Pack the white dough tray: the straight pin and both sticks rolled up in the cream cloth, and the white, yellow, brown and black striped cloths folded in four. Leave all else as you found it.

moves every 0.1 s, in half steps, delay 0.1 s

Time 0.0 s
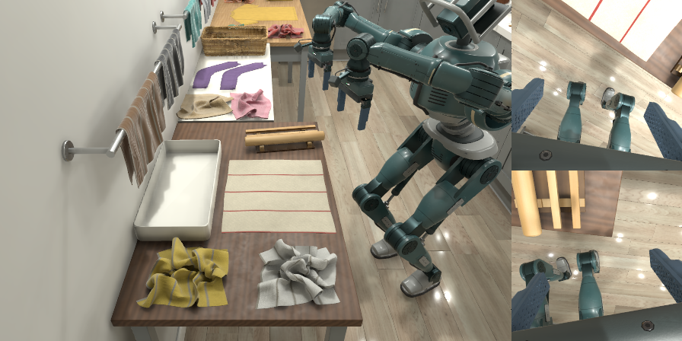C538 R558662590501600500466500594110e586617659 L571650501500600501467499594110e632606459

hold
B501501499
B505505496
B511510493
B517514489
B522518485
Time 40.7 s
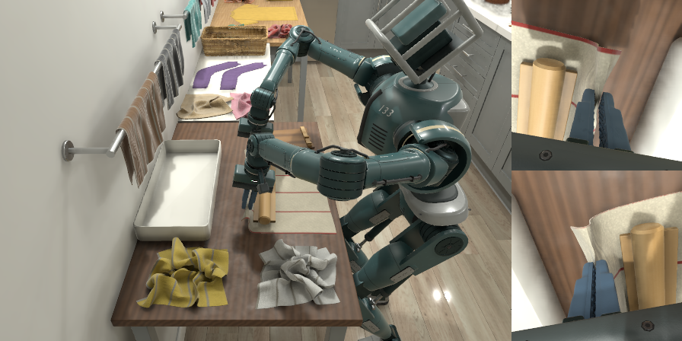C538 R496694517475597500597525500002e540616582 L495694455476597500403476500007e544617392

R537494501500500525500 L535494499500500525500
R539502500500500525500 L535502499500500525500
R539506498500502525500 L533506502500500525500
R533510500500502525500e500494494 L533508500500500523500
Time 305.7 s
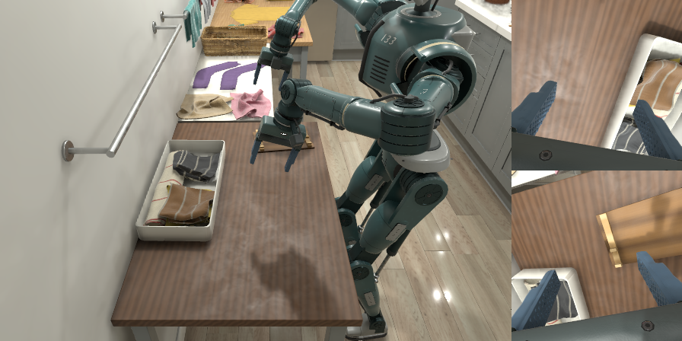C538 R510656571473596500596527501084e561582633 L510656452471596501404471499084e566590390

hold
hold
hold
hold
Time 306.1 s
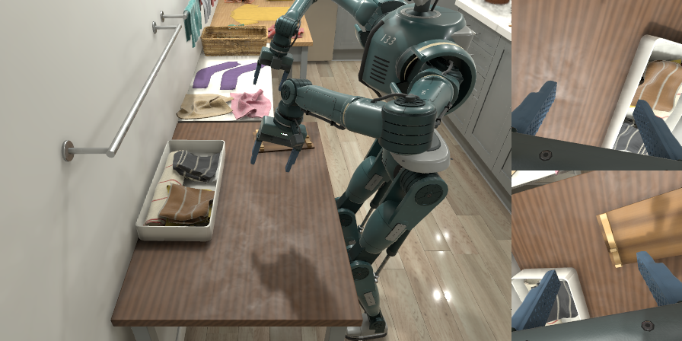C538 R510656571473596500596527501084e561581633 L510656452472596500404472499084e566590390

hold
hold
hold
hold
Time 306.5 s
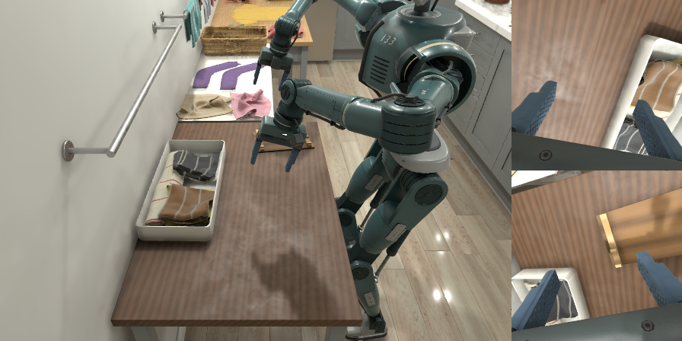C538 R510656571473596500596527501084e561581633 L510656452472596500404472499084e566590390

hold
hold
hold
hold
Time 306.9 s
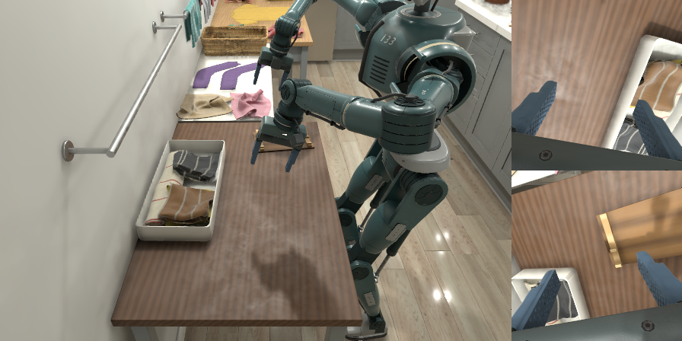C538 R510656571473596500596527501084e561581633 L510656452472596500404472499084e566590390

done
